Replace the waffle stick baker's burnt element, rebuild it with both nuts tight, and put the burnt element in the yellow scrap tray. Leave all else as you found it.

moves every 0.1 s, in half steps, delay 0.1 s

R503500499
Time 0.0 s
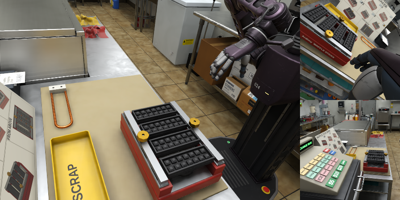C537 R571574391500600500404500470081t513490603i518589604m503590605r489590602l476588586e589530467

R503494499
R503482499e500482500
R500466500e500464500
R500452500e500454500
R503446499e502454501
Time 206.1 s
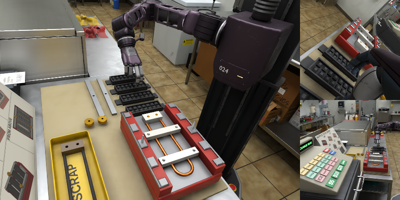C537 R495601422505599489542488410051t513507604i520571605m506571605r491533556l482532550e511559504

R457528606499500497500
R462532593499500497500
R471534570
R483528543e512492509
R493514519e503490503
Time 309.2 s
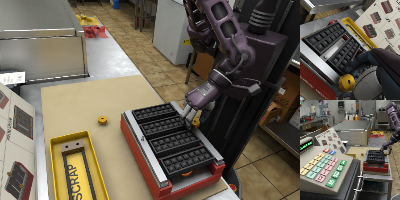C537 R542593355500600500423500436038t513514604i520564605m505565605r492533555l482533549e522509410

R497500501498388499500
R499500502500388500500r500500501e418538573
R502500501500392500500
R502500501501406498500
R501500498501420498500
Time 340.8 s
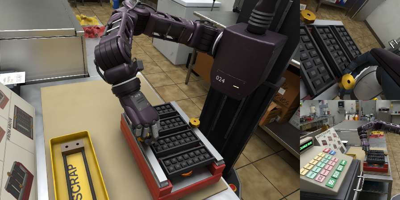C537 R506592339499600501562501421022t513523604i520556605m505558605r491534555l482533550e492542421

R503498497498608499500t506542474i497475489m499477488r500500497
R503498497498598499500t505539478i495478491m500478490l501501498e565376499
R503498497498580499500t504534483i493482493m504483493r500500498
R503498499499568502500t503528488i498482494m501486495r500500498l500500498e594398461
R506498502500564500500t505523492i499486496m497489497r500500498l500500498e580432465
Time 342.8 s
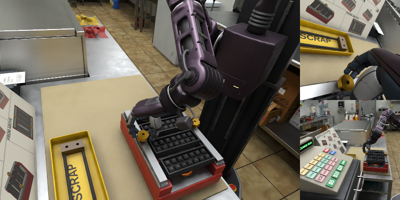C537 R506592339500600500405500533037t512513605i520564605m505563605r492535550l482534544e525521393

Ri500501500r500500502
R502498501500496500500t500501500r500500502l500500503
R502500501500466500500t500501500i500499500l500500501e474494522
R504500501500426500500l500500501
R503500503500398500500r500500502
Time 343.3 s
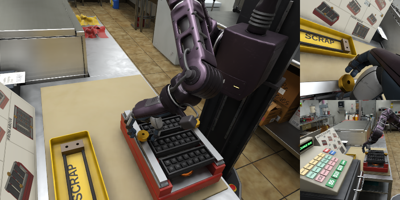C537 R506592339500600500400500510039t512513605i520565606m505565605r492534553l481534548e522519398

R503498503500390500500l500500501e413510580
R504498501498388499500r500500502
R500500500498392499500l501500501
R502498501498392499500l501499501
R504500501500392500500
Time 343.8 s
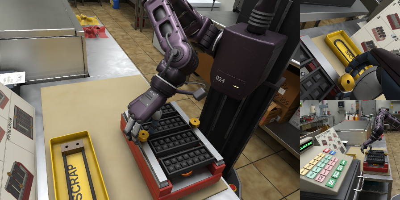C537 R506592339500600500435500424039t512514605i520565606m505565605r492534555l482533549e503523417

R502498501500396500500
R500500500500400500500
R501500498499404497500e451586528
R501500498499402497500e454606512
R497500501501400498500
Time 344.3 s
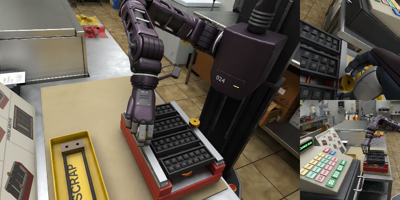C537 R507592339499600500508500400039t512514605i520565606m505565605r492534555l482533550e493535426

R499500502500394500500
R504500500500390500500t500505500i500495500m500491500
R504502500498390499500m500490500e521538424
R504502500501400498500t500505500i500494500m500495500e536498424
R504500500500426500500t500505500i500494500m500499500e539464433
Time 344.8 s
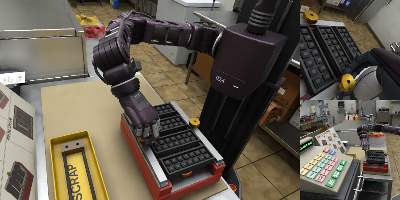C537 R506592339501600500584499445029t512517605i520560606m505558605r492534555l482533550e491553417

R503496499499472502500t500505500e528442472
R500496500499538502500t500506499i500497499m500497499
R499498502501588503500t503527491i498488496m500487495r500500498l500500499
R501498503500610500500t506541478i497479491m499479490l500500498
R504498500498614499500t505537481r500500497l501500498
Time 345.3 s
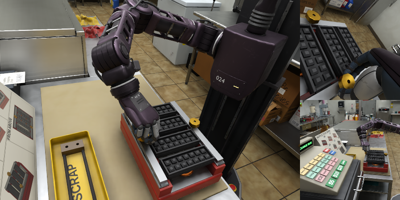C537 R506592339500600501567501426020t513523604i520556605m504557605r492534554l482533549e493540420

R505498498498614499500t504533484m500480491l501500498e536394533
R505498498499606502500t501529487i498481493m503483493r500500498l501501498
R503498499499582502500t500526489i499485495m503486494r500500498l500500498
R502498501500564500500t499522492i499488497m501488496r500500498l500500498e577418472
R501498503500556500500t500516495i499492498m500491497r500500498l500500498e553454480
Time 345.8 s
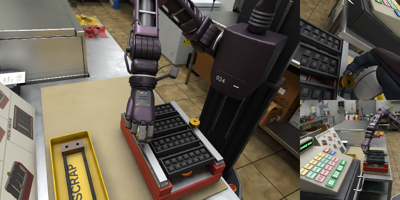C537 R507592339500600500498500400020t513522604i520554605m505556605r492534551l483533546e505518421

R501498503500558500500t500509498i499496499m501494498r500500498e539472483
R502500501500568500500t500505499i499497499m501495498r500500498l500501498e537480478
R502498501500576500500t500504499r500501498e528490472
R502498501499588502500t500505499i499495499m500493498e512506468
R500500500501600503500t501509498i499493498m499492497l500501500e498526461
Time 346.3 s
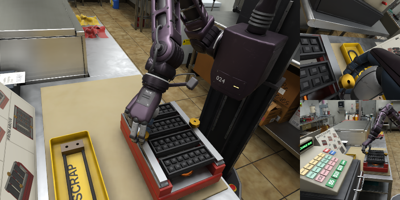C537 R506592339501600500444500417023t512521604i520556605m506557606r492534548l482534544e515511416

R500498500501610503500t502515496i498491497m499489496r499501499e490546449
R502498501500614500500t501517495i498491497l500501500e500548438
R502498501500612500500t501518495e532530429
R503498503500614500500r500501499l500500499e557520424
R503498503502596501500t501510498i499496499m500495498e566512433
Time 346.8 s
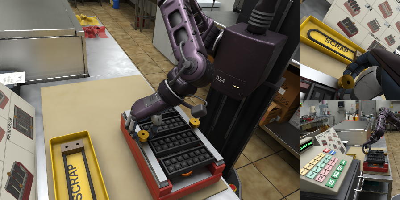C537 R506592339500600500400500497021t513521604i520554605m505556605r491535547l482535543e517519402

R504498501502562501500t500501500i500499500m500499500r500499500l500500501e553506456
R504498501499530502500t500498500i500502500m500502500r500499501l500500501
R504498501499512502500t500496500i500504500m500503500
Rt500492500i500508500m500508500r500500501l500500501
Ri499508500m500507500r500499503l501499503
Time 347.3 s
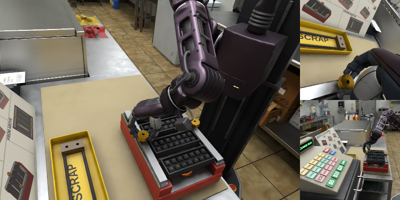C537 R506592339500600500407500537028t513518605i520558605m505559605r491535548l481535544e527520393

R502500501500498500500t500496500l500499503
Ri500502500m500501500r500498503l501498504
Rt500501500r500500504
R502498501500496500500r500500504l501499502
R500498500500462500500
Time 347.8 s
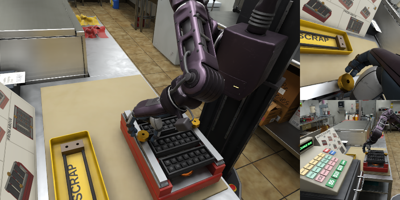C537 R506592339500600500407500536039t513513605i520565605m506565606r492533553l482533548e527521393

R500500500500420500500l500500501
R501500503500394500500r500500501l500500501e430486571
R503498503501388498500l500500501e404512583
R502498501499390497500
R500500500498388499500
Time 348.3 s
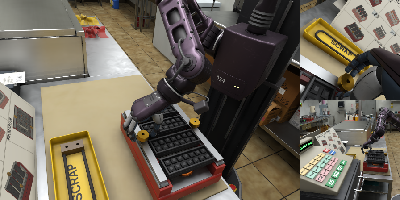C537 R506592339500600501411501455038t513514605i520565605m506565606r492534555l482533550e510520409

R502500501498388499500
R504498501498390499500
R502498501498394499500e448542557
R501498498498400499500e449562543
R501500496500402500500e444600528
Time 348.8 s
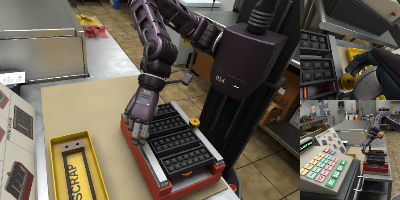C537 R506592339500600500475500403038t513514605i520565605m506565606r492534555l482533550e498527423

R500502500500402500500e449624510
R497502501501400498500
R499500502501394498500
R503498499501388498500t500505500i500495500m500494500e511550444
R504500500498386499500e525524424
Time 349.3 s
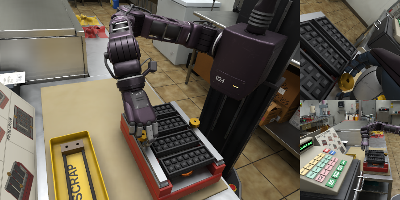C537 R506592339500600501566501425036t513515605i520564605m506564606r492534555l482533550e490552420

R504500500498400499500t500505500i500495500m500494500e537490422
R504500500500430500500t500505500i500495500m500495500e539462438
R502498501501480503500t500505500i500495500m500500499e525442480
R500498500501544503500t500505499i499498500m500497499
R499498502499592502500t501520494i499492498m499490496r500500498l500500499
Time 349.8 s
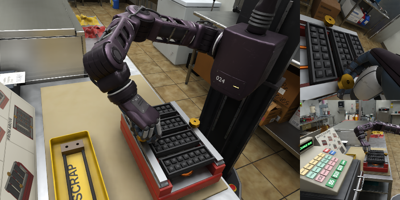C537 R506592339500600501589500454025t512521605i520557606m506558605r492534555l482533550e495544412

R501498503500610500500t504532486i498485495m499482493l501500498
R502498501500614500500t504533484i498482493m499481491r500500497
R505498498500612500500t504531486i497482494m499480492l501501498
R505498498497602501500t503528488i497484495m499481493r500500498l501500498
R504498500497582501500t503526489i497486496m500484494r500500498l500500498
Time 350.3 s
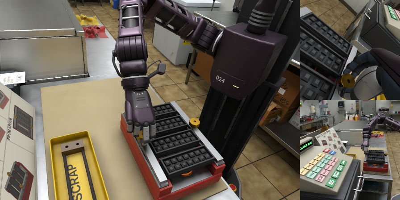C537 R506592339500600501523501403020t513523604i520556605m504556605r492534552l483533547e496531424

R502498501500566500500t502523492i498489497m501488496r500500498l500500498e582414470
R502498501500558500500t501517495i499492498m501491497r500500498l500500498e559450476
R502498501500562500500t500512497i499495499m500493498r500500498e543470478
R502498501500572500500t499509498i499496499m500494498r500500498l500501498e535480475
R502498501500582500500t499505498i499497499m500495498r500501498e526492471
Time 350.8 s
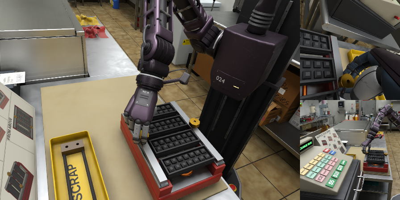C537 R506592339500600500460500409022t513522604i520557606m506557606r492533549l482533544e514511417

R501500498499592502500t499505499i499497499r500501499e509512467
R501500498500604500500t500506499i499496499r500502500l500501500e495532457
R501498498500610500500t501512498i499495499m499493498e490548447
R502498501500612500500t502520494i499492498m499490497e507544436
R502500501502612501500t503523492i499491497m499489496r499501499e538530429
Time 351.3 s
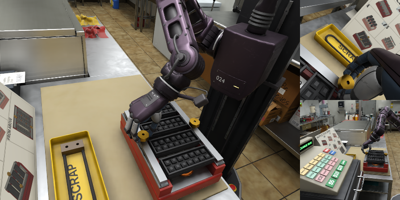C537 R506592339501600500403500474022t512521605i520555605m505556605r492535549l482535544e515518405

R502500501502610501500t502519494i499493498m500491497e566514425
R502498501501588503500t501508498i499497499m500496498r500500499e566506440
R502498501499554502500t500499500i500501500m500501500r501499501e549502461
R502498501500524500500t500497500i500503500m500502500
Rt500495500i500505500m500504500
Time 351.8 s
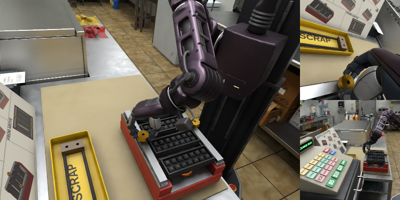C537 R506592339500600500407500536025t512519605i520557605m505558606r492535549l482535544e527521393

Rt501492500i500508500m500508499r500500502l500499502
Rt501494500r500498503l500499503
Rt500497500m500504500
R504500501500486500500r500498503l500500503
R504500501500448500500t500501500r499500504l501499503e473484532
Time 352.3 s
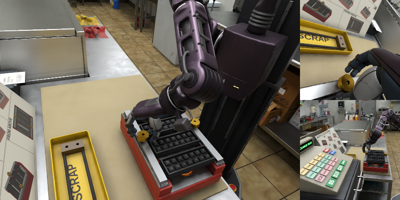C537 R506592339500600500406500534039t512513605i520565605m505565605r492533552l482534547e527520393

R504500501498412499500l501499503
R503498503498392499500r500500501l500500501e424490576
R504498501498390499500r500501501l500500501e406514584
R502498501498390499500
R500500500500388500500
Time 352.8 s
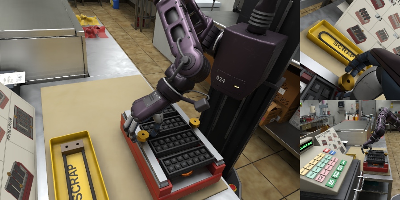C537 R506592339500600500413500451038t513514605i520565605m505565605r492533555l482533550e509520410

R502500501500388500500
R502500501498392499500e444536566
R502500501498396499500
R502498501498400499500e446576541
R501498498500402500500e441614526
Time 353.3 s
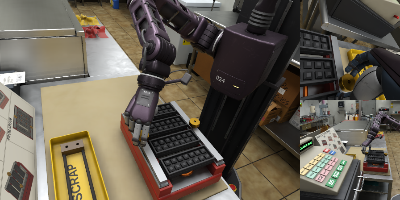C537 R507592339500600500487500401038t513514605i520565605m505565605r492534556l482533550e495531426

R498500499501402498500e453624505
R497502501501396498500
R500502500501392498500t500502500i500498500m500497500
R503500499498388499500t500505500i500490500m500495500
R504500500498388499500i500495500m500495500e529516419
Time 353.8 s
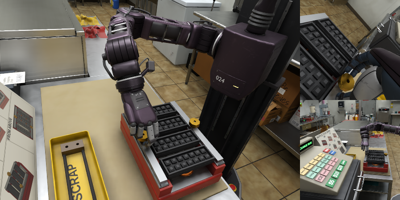C537 R506592339500600501570500428034t513515605i520562605m505562605r492534556l482533550e490554419

R504500500500408500500t500505500i500495500m500495500e538478429
R504498500500440500500t500504500i500497500m500495500e538448446
R502498501499500502500t500504500i499500500m500496500e513444499
R499498502501562503500t500503499i499499499m500498499
R501498503501600503500t502523493i498490497m500490496r500500498l500500499
